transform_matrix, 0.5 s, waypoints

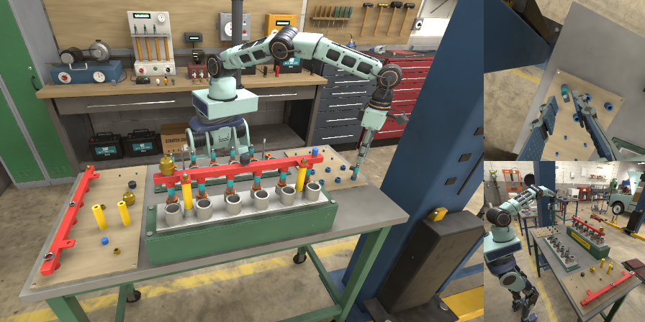R 657 260 112, 0 -1 -100, 41 -91 1, 32. Base. Camera 1110 -516 567, -73 43 -54, 49 87 3
matrix: 0.910 0.414 -0.003 0.657 0.414 -0.910 -0.008 0.260 -0.006 0.007 -1.000 0.112; gripper: 0.032
base: 0.000 0.000 0.000

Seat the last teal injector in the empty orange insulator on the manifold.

matrix: 0.910 0.414 -0.004 0.656 0.414 -0.910 -0.009 0.258 -0.007 0.007 -1.000 0.055
